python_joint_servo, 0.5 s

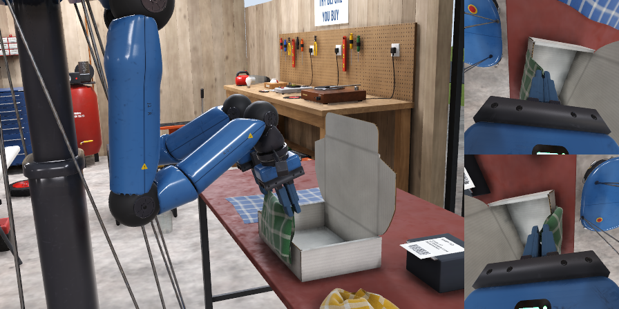R joints -17 -13 132 -5 -102 -75, 385 -144 155, 30 1 -95, -95 0 -30, 9. L joints -38 -5 124 -11 -106 -56, 384 31 155, 30 0 -96, 96 0 30, 4. Torso joints 725. Base. Camera -13 -1125 527, 25 94 -22, 96 -27 -5
right.servo_j([-0.289, -0.234, 2.309, -0.081, -1.781, -1.315])
right.gripper.move(0.009)
left.servo_j([-0.661, -0.085, 2.171, -0.190, -1.842, -0.981])
left.gripper.move(0.004)
torso.move(0.725)
base.move(0.000, 0.000, 0.000)

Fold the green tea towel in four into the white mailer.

right.servo_j([-0.286, -0.209, 2.289, -0.083, -1.794, -1.319])
right.gripper.move(0.005)
left.servo_j([-0.645, -0.073, 2.159, -0.187, -1.840, -0.993])
left.gripper.move(0.000)
